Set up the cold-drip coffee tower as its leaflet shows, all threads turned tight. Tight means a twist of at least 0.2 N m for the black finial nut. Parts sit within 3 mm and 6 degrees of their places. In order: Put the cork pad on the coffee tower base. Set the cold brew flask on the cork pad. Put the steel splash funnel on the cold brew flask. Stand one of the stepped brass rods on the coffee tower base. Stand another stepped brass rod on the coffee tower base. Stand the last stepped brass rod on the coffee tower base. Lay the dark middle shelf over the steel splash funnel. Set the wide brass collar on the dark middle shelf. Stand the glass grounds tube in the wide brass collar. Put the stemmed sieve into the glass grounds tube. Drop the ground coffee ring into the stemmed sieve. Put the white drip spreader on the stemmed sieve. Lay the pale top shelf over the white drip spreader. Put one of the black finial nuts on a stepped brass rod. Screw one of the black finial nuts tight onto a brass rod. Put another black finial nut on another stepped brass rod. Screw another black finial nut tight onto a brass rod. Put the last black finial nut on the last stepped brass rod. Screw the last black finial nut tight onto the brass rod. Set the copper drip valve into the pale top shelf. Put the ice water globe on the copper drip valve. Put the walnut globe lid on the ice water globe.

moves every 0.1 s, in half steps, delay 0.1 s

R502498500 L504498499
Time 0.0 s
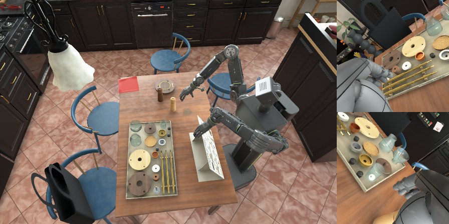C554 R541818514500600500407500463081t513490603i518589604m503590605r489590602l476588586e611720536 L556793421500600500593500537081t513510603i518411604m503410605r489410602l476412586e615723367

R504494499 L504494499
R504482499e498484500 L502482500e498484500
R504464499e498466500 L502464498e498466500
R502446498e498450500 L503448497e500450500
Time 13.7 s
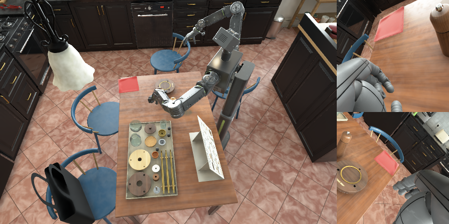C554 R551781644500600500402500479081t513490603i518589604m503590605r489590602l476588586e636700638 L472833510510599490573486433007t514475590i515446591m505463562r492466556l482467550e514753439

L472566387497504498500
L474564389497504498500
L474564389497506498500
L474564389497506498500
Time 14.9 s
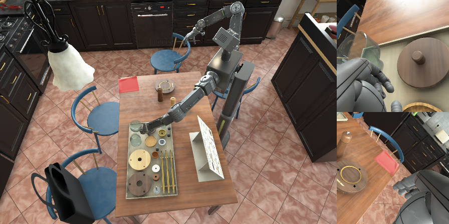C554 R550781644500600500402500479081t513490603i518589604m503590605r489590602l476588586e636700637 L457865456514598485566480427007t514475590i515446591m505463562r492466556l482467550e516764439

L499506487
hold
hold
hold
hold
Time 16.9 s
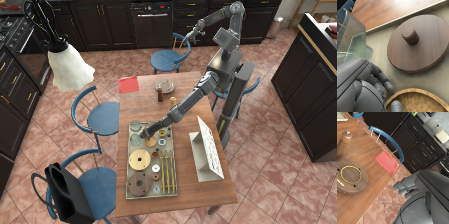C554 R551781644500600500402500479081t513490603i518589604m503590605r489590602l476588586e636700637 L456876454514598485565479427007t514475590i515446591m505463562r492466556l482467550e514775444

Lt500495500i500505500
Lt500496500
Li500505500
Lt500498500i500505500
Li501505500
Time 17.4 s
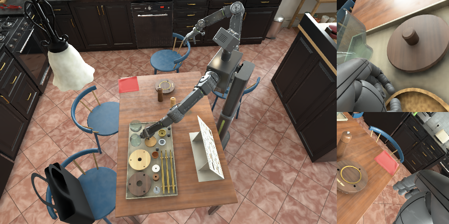C554 R551781644500600500402500479081t513490603i518589604m503590605r489590602l476588586e636700637 L456876454514598485565479427001t514471590i515451592m505463562r492466556l483467550e515775444

Lt500498501i501505500
Lt500497501i500501500
Lt500496500
Lt500496500i500499499
Lt501500499i501504498
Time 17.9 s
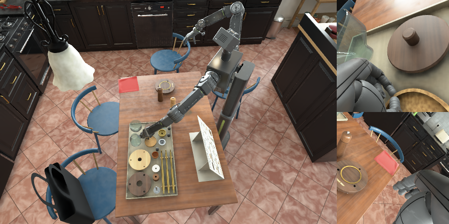C554 R551781644500600500402500479081t513490603i518589604m503590605r489590602l476588586e636700637 L456876454514598485565479427000t514467590i516453592m505463562r492466556l483467550e514775444

Lt501497498i501507496m500500498r500500498l500500498
Lt501494496i502511494m500500497
Lt501492496r500500497
Lm500500497l501500498
Lr500500498
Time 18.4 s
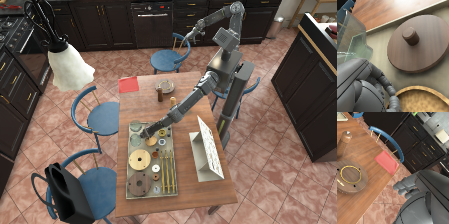C554 R551781644500600500402500479081t513490603i518589604m503590605r489590602l476588586e636700637 L456876454514598485565479427000t515468589i516456592m505463559r492467553l482467548e514775444

Lm500500497r500500498l501500498
Lr500500498l500500498
hold
Lm500500498r500500498l500500498
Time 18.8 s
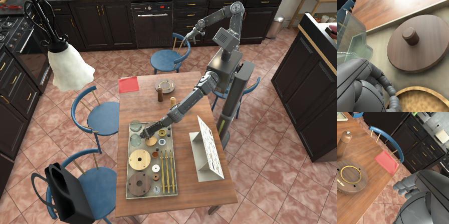C554 R551781644500600500402500479081t513490603i518589604m503590605r489590602l476588586e636700637 L456876454514598485565479427000t515468589i516456592m505463556r492467551l483467546e514775444

L503496499
L502476501
L502450501501498498500m500500498r500499498l500499499
L502418508506494494500
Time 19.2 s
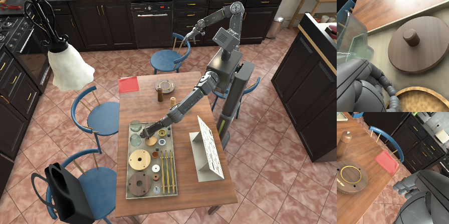C554 R550781644500600500402500479081t513490603i518589604m503590605r489590602l476588586e636700637 L456875454514598485565479427000t515468590i516456592m505463555r492467549l482467545e515774444

L504400519508488491500
L508396548513484487500
L512402574514480485500
L517420601517480485500t501491496m500499499r499499499l500499499
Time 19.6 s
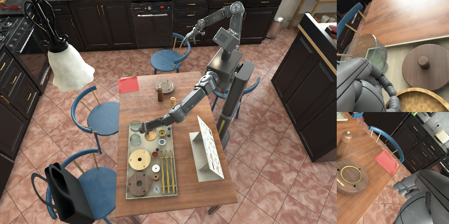C554 R551781644500600500402500479081t513490603i518589604m503590605r489590602l476588586e636700637 L457858459520598491569479431000t514468590i516456592m505463553r492466548l482466544e517763437

L519436616516480486500
L522448625516482486500
L523452628515484488500
L523454628515484488500
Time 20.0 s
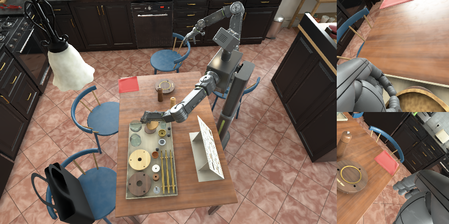C554 R551781644500600500402500479081t513490603i518589604m503590605r489590602l476588586e636700637 L461848479529596502575479437000t514467590i516456592m505462552r491465547l482465543e519759435

L523454628515482491500i502509494r500499500
L523454628515482491500
L521454627515482491500
L523456628510484492500
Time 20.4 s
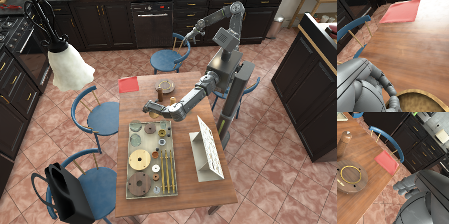C554 R551781644500600500402500479081t513490603i518589604m503590605r489590602l476588586e636700637 L465840501533593513580479444000t514467590i516456592m505462552r491464547l482465543e517759437

L523456628506486494500
L524454631504486498500
L525454629503486499500
L525454629502486501500
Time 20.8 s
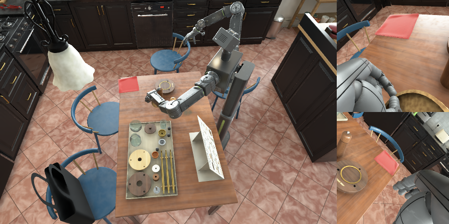C554 R551781644500600500402500479081t513490603i518589604m503590605r489590602l476588586e636700637 L469832524535592519584478450000t514467590i516456592m505462552r491464547l482465543e511760443

L523454628502486501500
L523454628502486501500
L525454629500486500500e450502594
L525454629500486500500e453500600
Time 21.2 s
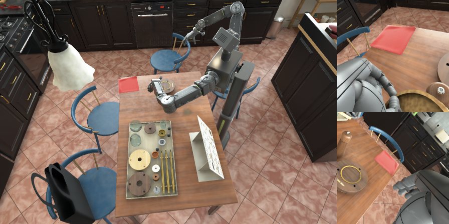C554 R551781644500600500402500479081t513490603i518589604m503590605r489590602l476588586e636700637 L473825547533592522588479457000t514467590i516456592m505462552r491464547l482465543e503762455

L523454628500486500500e457496610
L523456628502486501500e463494614
L524456626501486503500e470492618
L525458629496486502500e478492628
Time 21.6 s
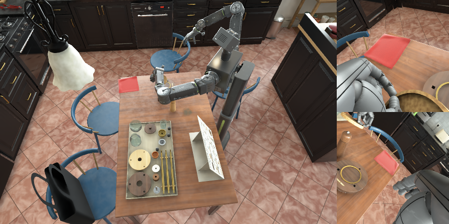C554 R551781644500600500402500479081t513490603i518589604m503590605r489590602l476588586e636700637 L477817570531592525591479465000t514467590i516456592m505462552r491464547l482465543e496761473

L525466629491486504500e486480642
L525496625485486505500
L523534614480486506500
L517576582480486506500
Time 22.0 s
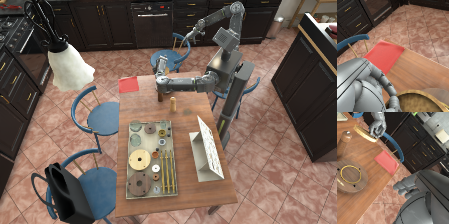C554 R551781644500600500402500479081t513490603i518589604m503590605r489590602l476588586e636700637 L481814592528594521594478474000t514467590i516456592m505462552r491464547l482465543e493759497

L511610547480488506500
L504628519480488506500e532554577
L502636504481490504500e535560567
L501638498481490504500
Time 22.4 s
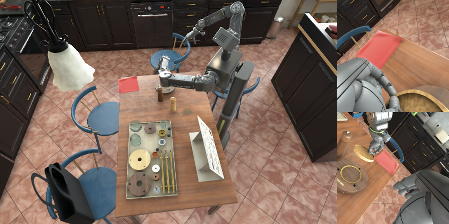C554 R551781644500600500402500479081t513490603i518589604m503590605r489590602l476588586e636700637 L482832601524597511596478484000t514467590i516456592m505462552r491464547l482465543e498766516

L502636497483492504500
L502622497483492504500
L500606496486494503500
L500584493
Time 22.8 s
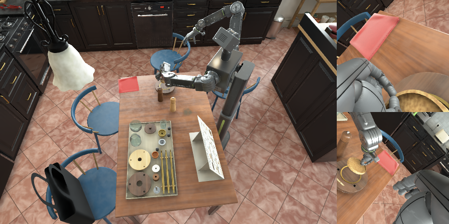C554 R551781644500600500402500479081t513490603i518589604m503590605r489590602l476588586e636700637 L483854601522597502597478491000t514467590i516456592m505462552r491464547l482465543e506777527

L500564493496498502500
L500538493
hold
L500504496
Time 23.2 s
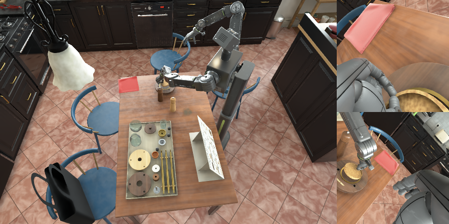C554 R551781644500600500402500479081t513490603i518589604m503590605r489590602l476588586e636700637 L483865601521598499597479493000t514467590i516456592m505462552r491464547l482465543e513784532

L500500496
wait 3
L500498496
L500498493
hold
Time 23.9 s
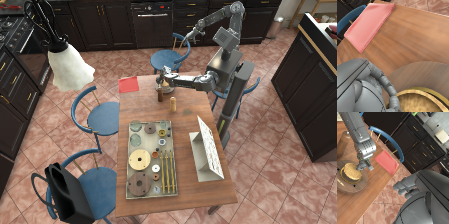C554 R551781644500600500402500479081t513490603i518589604m503590605r489590602l476588586e636700637 L482865601521598499598479493000t514467590i516456592m505462552r491464547l482465543e513784532

hold
hold
L501502498499500509500
L501506498501500517500
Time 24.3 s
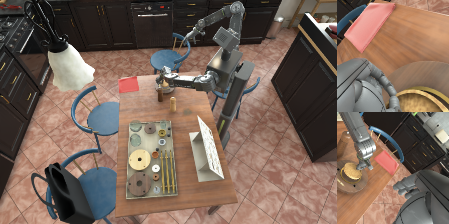C554 R551781644500600500402500479081t513490603i518589604m503590605r489590602l476588586e636700637 L482865600521598499598479493000t514467590i516456592m505462552r491464547l482465543e512784531

L500508500503500525500
L498510499505500529500
L499508497503500528500
L499508497502500523500
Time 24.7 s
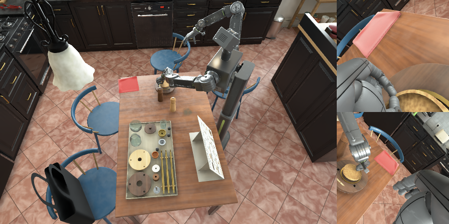C554 R551781644500600500402500479081t513490603i518589604m503590605r489590602l476588586e636700637 L481867601506600501600494493000t514467590i516456592m505462552r491464547l482465543e513785532

hold
hold
L501498498501500503500
hold
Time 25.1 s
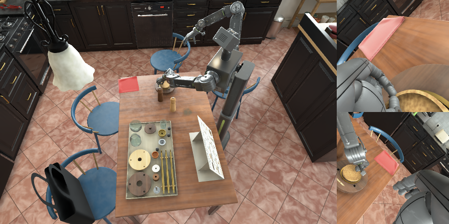C554 R551781644500600500402500479081t513490603i518589604m503590605r489590602l476588586e636700637 L481868601498600501600502493000t514467590i516456592m505462552r491464547l482465543e514786532

hold
L502504497
L502508497
L502512497
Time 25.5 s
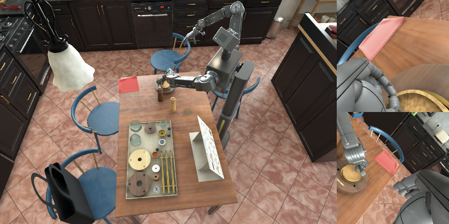C554 R551781644500600500402500479081t513490603i518589604m503590605r489590602l476588586e636700637 L481868601498600501600502493000t514467590i516456592m505462552r491464547l482465543e515787532

L501512498
hold
hold
hold
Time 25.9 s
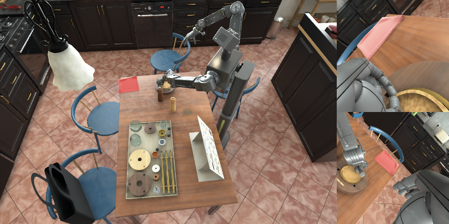C554 R551781644500600500402500479081t513490603i518589604m503590605r489590602l476588586e636700637 L481870601498600501600502493000t514467590i516456592m505462552r491464547l482465543e516788533

L500500496t502494497i502507496
Lt501498499i501503499
Lt500501500i499499500
Lt499502500
Lt499503500i498497500
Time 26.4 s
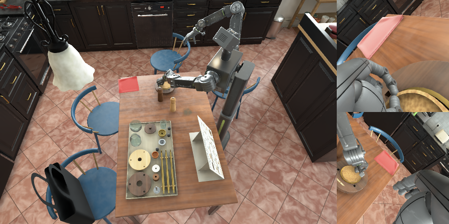C554 R551781644500600500402500479081t513490603i518589604m503590605r489590602l476588586e636700637 L481870601498600501600502493000t515468590i518456592m505462552r491464547l482465543e516788533

Li499497500
Lt500507501i499492500m500500502r500500501l500501501
Lt500509502m500501505r500501504l500501503
Lt500510502m500502506r500501503
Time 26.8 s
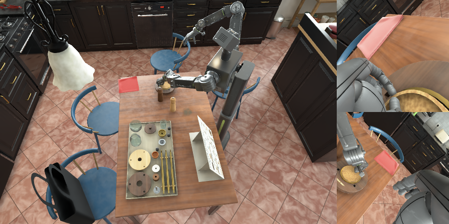C554 R551781644500600500402500479081t513490603i518589604m503590605r489590602l476588586e636700637 L481870601498600501600502493001t514470589i515452592m505462553r491464547l482465543e516788533

Lt500509501i499498499m500501506r500501505l501501505
Lt500507501m500500505r500501504l500500503
Lr500501504
Lm500500502r500500502l500500501
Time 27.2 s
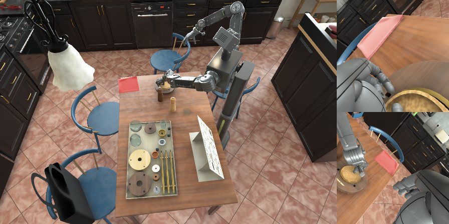C554 R551781644500600500402500479081t513490603i518589604m503590605r489590602l476588586e636700637 L481870601498600501600502493011t514479590i515447592m505464560r492466553l482467548e516788533

Lt501502501r500500502
Lt501501501m500500501r500500501
Lt501500501l500500501
Lt500499501
Lt500499501
L501498498t500498501
L501484498
L499470497l501501500
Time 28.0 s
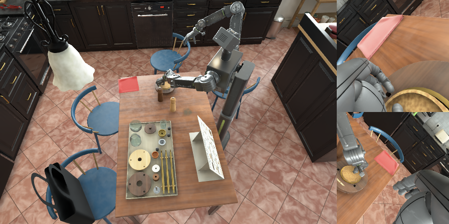C554 R551781644500600500402500479081t513490603i518589604m503590605r489590602l476588586e636700637 L481870601498600501600502493011t514478590i515446591m505464562r492466555l482467550e516788533

L499460497t500498500
L502462497t500497499e480474494
L502474497
L502486497
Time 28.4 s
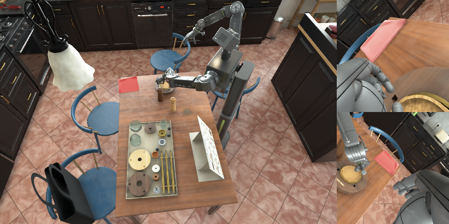C554 R551781644500600500402500479081t513490603i518589604m503590605r489590602l476588586e636700637 L481865601498600502600502493009t514476591i515446591m505464562r492466555l482467550e513785531

hold
hold
hold
Lt500501501i500499502m500500501
Lt500506507i499492509m499499510
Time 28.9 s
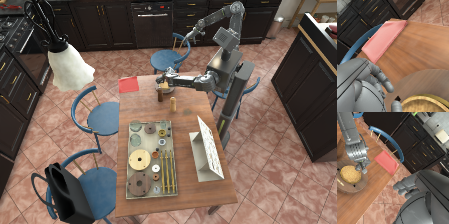C554 R551781644500600500402500479081t513490603i518589604m503590605r489590602l476588586e636700637 L481863601498600501600502493007t514475590i515446591m505464562r492466555l482467550e512783531

Lt500519514i501479514m498489529
Lt500527513i504470511m499463540
Lt499527507i504474504m500451533
Lt498518500i505486499m501461515
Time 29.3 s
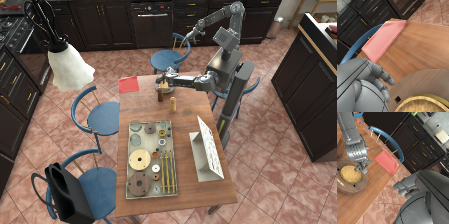C554 R551781644500600500402500479081t513490603i518589604m503590605r489590602l476588586e636700637 L481863601498600501600502493051t514496605i516420606m503445598r492466555l482467550e512783531

Lt498510499i503495499m502477502
Lt499505499m501490499
hold
hold
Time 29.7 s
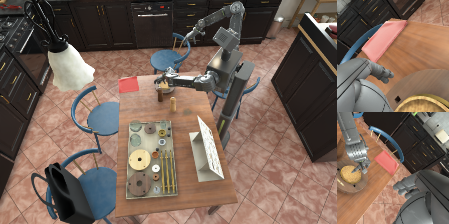C554 R551781644500600500402500479081t513490603i518589604m503590605r489590602l476588586e636700637 L481863601498600501600502493081t512510603i520412605m505412605r492466555l482467550e512783531

L499472494t500494501i500505500m500505500
L491444487i500505500m500510500
L475422468t500492501i500504500m500505500
L457420444t500494500i500499499m500505500
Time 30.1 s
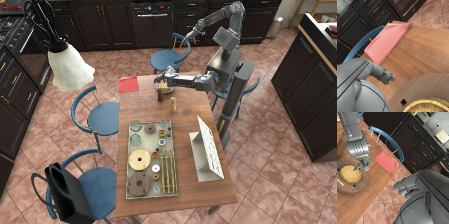C554 R551781644500600500402500479081t513490603i518589604m503590605r489590602l476588586e636700637 L480858600498600502600503493074t513505604i520419607m505417605r492466555l482467550e510781529

L439438421499502497500t500496500i500497498e447454419
L425462405m500503500e454460412
L419482396t500495501m500502500e464472411
L415492394500502500500t500500501i501494498m500501500e473482412
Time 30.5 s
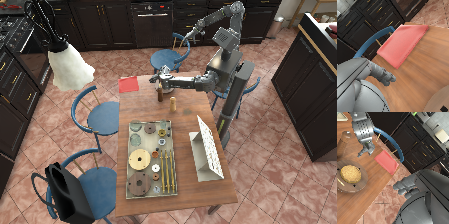C554 R551781644500600500402500479081t513490603i518589604m503590605r489590602l476588586e636700637 L469848587498600501600502492067t513500604i519421607m505420605r492466555l482467550e500773517

L415494394t500501500i501497498e480484416
L418496394i501497498e484486424
L418496394498502499500i500498498e489486427
L418496394i500497498e494488430
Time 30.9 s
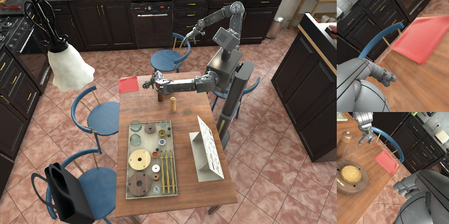C554 R551781644500600500402500479081t513490603i518589604m503590605r489590602l476588586e636700637 L454847569498600501600502491067t513500605i520421607m505421605r492466555l482467550e496770501

L420494390i500497498e497488430
L426494389t500498500i500493498m500501500e501488432
L433494384t500491501i500496499m500504500r500500499l500500499e503488431
L440494382500502500500t501484500i500501500m500508499r500500497l500500498e507488433
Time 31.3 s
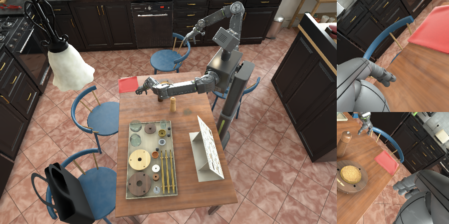C554 R551781644500600500402500479081t513490603i518589604m503590605r489590602l476588586e636700637 L440847550499600501600501490067t513500605i519419607m505421605r492466555l482467550e495768489

L450496376t501483500i500504501m500508500l501500498e509488430
L459496374t500507499i501498498m500496500r500500501l500500501e514488429
L468496371i501495498l500500502e514492429
L475494371500502500500i500495498e520488427
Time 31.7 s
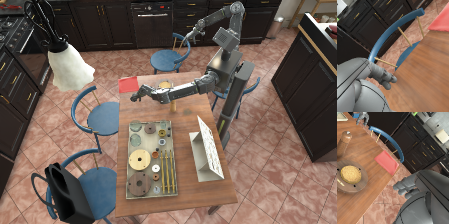C554 R551781644500600500402500479081t513490603i518589604m503590605r489590602l476588586e636700637 L431846529499600501599501489054t513490605i520422607m505425605r492467554l482467549e496765476

L486496368i500496498e523486427
L495494366i500496498
L504494367i500496498
L511494367t500495501i500494499m500503500
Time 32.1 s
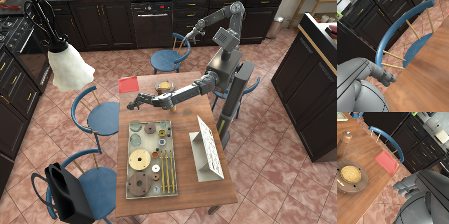C554 R551781644500600500402500479081t513490603i518589604m503590605r489590602l476588586e636700637 L428846506499600501599501488066t513500604i519421607m505421605r492466555l482467550e500763463

L515496368498502499500t500488501i500497499m500506500r500500498l500499498
L518496367t501484500i500501500m500508499l501500498
L520496368t500505499i501500499m500498500r500500501l500500501
L520496368t500510499i501500499m500495500r500500501l500500501
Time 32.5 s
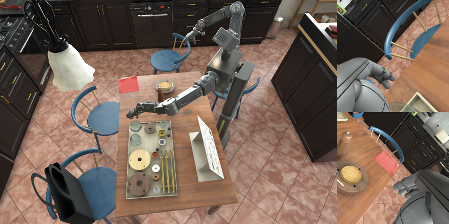C554 R551781644500600500402500479081t513490603i518589604m503590605r489590602l476588586e636700637 L429845483500600501599500487052t513488605i519419607m505427605r492466554l482467548e507761449

L520494368500502500500
L517494371i500502499l500500501
L518494381
L516496396
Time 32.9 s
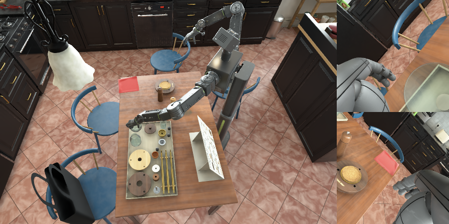C554 R551781644500600500402500479081t513490603i518589604m503590605r489590602l476588586e636700637 L432845460500600501599500487067t513500604i520420605m505421605r492466555l482467550e514759440

L512496418
L509496437
L506496464
hold
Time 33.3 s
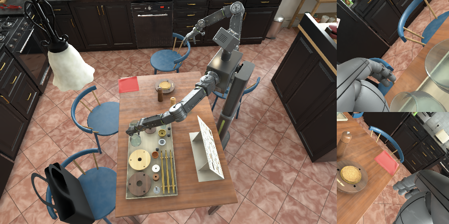C554 R551781644500600500402500479081t513490603i518589604m503590605r489590602l476588586e636700637 L434844446500600501599500486066t513500604i520421605m505421605r492466555l482467550e518759436

hold
hold
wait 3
L504498505
hold
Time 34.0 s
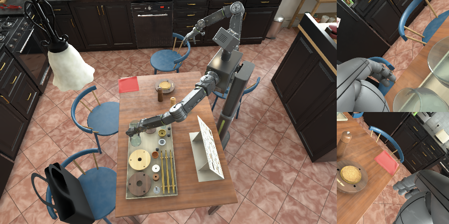C554 R551781644500600500402500479081t513490603i518589604m503590605r489590602l476588586e636700637 L434844445500600501599500486066t513500604i520421605m505421605r492466555l482467550e518759436

hold
hold
L501516498497502501500
L500534496
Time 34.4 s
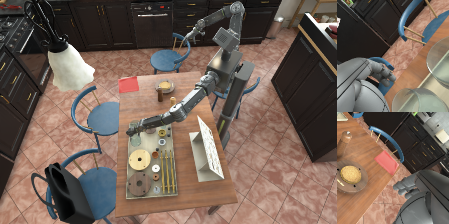C554 R551781644500600500402500479081t513490603i518589604m503590605r489590602l476588586e636700637 L434844445500600501599500486066t513500604i520421605m505421605r492466555l482467550e518759436

L500544496
L501538498
L503524499
hold
